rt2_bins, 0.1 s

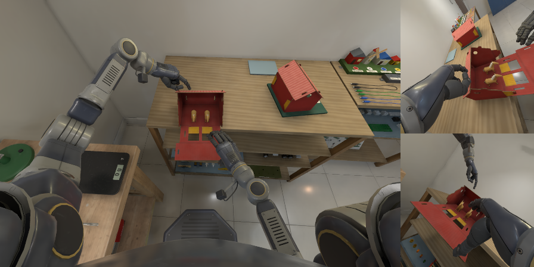R 395 -60 915, 57 30 -77, 68 35 64, 96, tips 15 -17 121, 21 110 121, 4 111 123, -13 112 119, -28 109 99. L 624 111 1022, 4 -10 -99, -34 93 -11, 0, tips 32 -78 95, 29 -110 121, 5 -40 64, -10 -38 59, -22 -37 54. Base. Head 0 58. Camera 102 0 1509, 53 0 -85, 0 -100 0

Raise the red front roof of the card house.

0 130 128 116 128 128 128 0 128 128 128 128 128 128 128 128 128 128 128 128 128 128 128 128 128 128 128 128 128 255 128 128 128 128 128 128 128 128 128 128 128 128 128 128 128 128 128 128 128 128
